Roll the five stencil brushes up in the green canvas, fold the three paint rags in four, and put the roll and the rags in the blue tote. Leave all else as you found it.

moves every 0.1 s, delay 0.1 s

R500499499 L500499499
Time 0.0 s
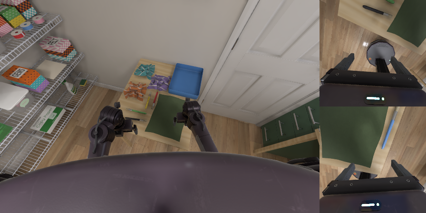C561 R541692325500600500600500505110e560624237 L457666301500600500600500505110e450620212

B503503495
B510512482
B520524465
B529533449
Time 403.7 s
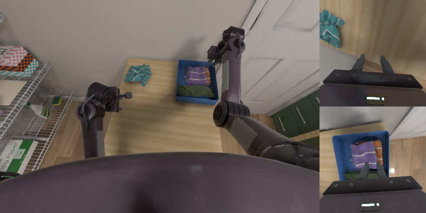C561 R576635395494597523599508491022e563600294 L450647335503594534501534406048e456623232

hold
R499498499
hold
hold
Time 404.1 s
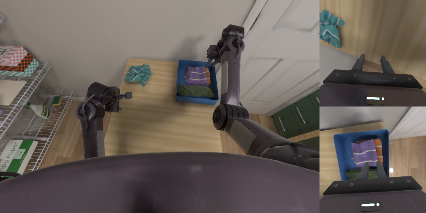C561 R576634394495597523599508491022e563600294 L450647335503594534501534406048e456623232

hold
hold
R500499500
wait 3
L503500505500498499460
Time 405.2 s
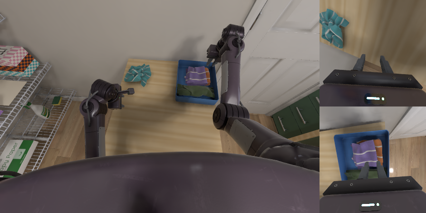C561 R576634394495597523599508491022e563600294 L455648345504594535514534407022e451623241

L520502541501484494500
L520502539501485494500
L519503536501486494500
L516504530501487495500
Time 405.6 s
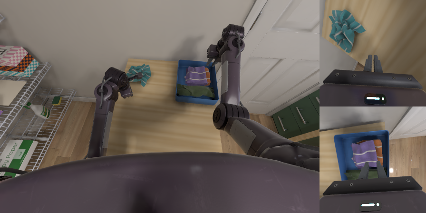C561 R576634394495597523599508491022e563600294 L463649361504593536535533412004e447620256

L514505525500488495500
L513507523500488495500
L513509522500488495500
L512511521500489495500
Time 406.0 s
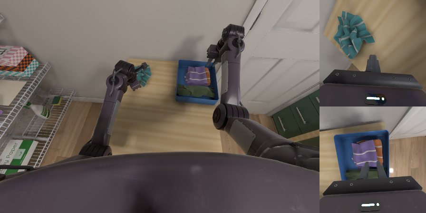C561 R576634394495597523599508491022e563600294 L469653373503593537553530421000e448616266

L512512520500489495500
L511511517500490496500
L509510514501492497500
L506507509501494497500
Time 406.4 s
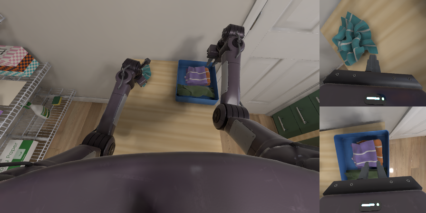C561 R576634394495597523599508491022e563600294 L474659382503593537568525431000e451612273

L503504505500496498500
L501501502
hold
hold
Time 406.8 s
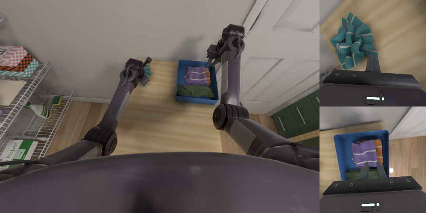C561 R576634394495597523599508491022e563600294 L475660384503593537571524434000e452611275

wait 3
L498499499
R499499499500500499500
hold
hold
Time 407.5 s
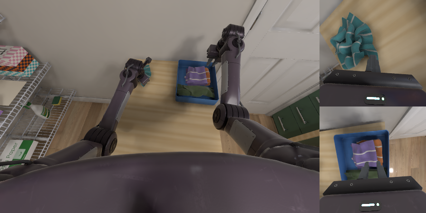C561 R576634394495597523599507491022e563600294 L475660384503593537571524433000e452611275

hold
L499501499
L499503500
L500506501
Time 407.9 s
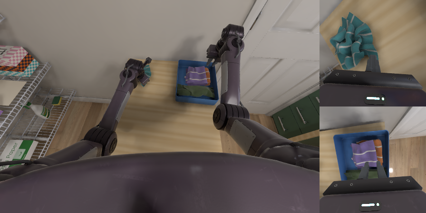C561 R576634394495597523599507491022e563600294 L475661384503593537571524433000e452611275

L501508501
L501510502
L500509502
L500509502
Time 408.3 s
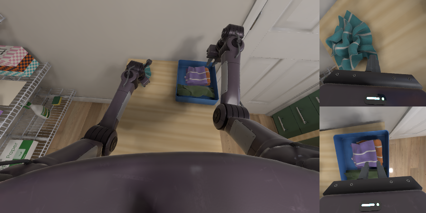C561 R576634394495597523599507491022e563600294 L475665385503593537571524433000e452610276

L500509502
L500506501
L500505499
L500506499
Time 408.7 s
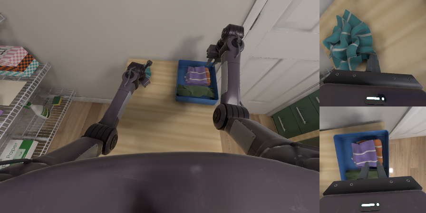C561 R576634394495597523599507491022e563600294 L476667387503593538571524434000e453609278

hold
hold
R497500498500500500478 L500506495
R494500496501499499500 L501506491499500500500
R490501493501498498500 L503506483498500500500
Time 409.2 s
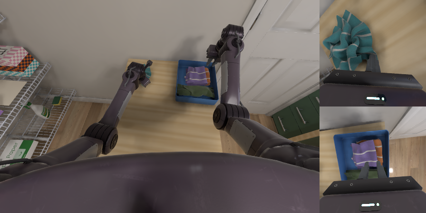C561 R575634394496597523599506492022e563601293 L476667386503592538571525434000e453610277

R487502490502497497500 L504506476497500500500
R483502488502496496500 L504506471496501501500
R480503488502495496500 L504506469495501501500
R479503488503495496500 L504506467495501501500
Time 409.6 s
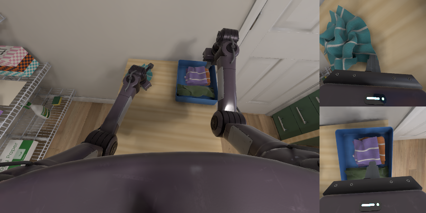C561 R568635389499597526600501498000e561607288 L479667376503594534570522432000e452615270

R479504488503495496500 L504506466495501501500
R479503488502495496500 L503505466495501501500
R480503488502494497500 L503505467496501501500
R480503490502494497500 L501505469496502501500
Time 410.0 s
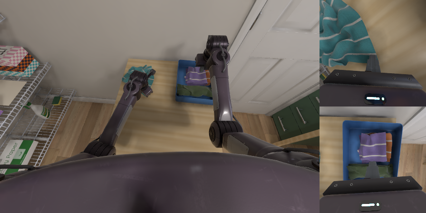C561 R559637384503595530600496506000e560612281 L481667363503595530569520430000e450619261

R480502491502493497500 L500505470496502501500
R479502491501492497500 L500505469496502501500
R477502491501491497500 L499505466496502501500
R476501491502491497500 L498505465496503501500
